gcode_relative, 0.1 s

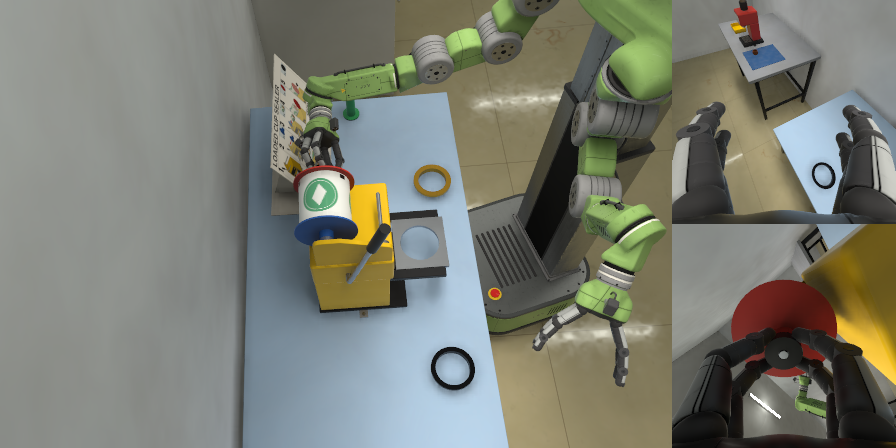R 664 -41 389, 26 97 0, -57 15 -81, 17, tips 19 -16 146, 18 17 145, -18 18 146, -18 -18 146. L 364 609 532, 57 58 -59, 71 -70 0, 126, tips 18 74 147, 18 -74 147, -18 -74 147, -18 74 147. Base. Camera 811 810 1667, -9 -48 -87, -95 31 -7

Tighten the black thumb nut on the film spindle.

T1 G91 G1 X-0.2 Y0.2 Z-0.4 A0.0 B0.2 C0.0 S1.7
